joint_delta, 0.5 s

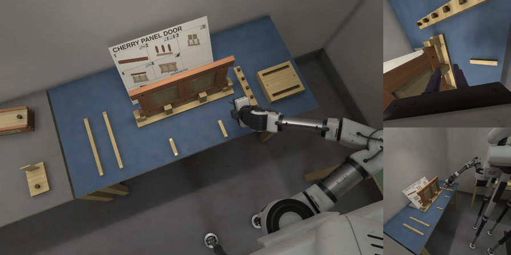R joints 80 108 -105 136 55 -47 -15, 692 -75 149, 59 6 -80, -80 1 -59, 30. Torso joints 684. Base. Camera 371 227 1228, 26 -10 -96, -35 -94 0

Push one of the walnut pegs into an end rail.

R530471466316914397062500 T499 B500500500
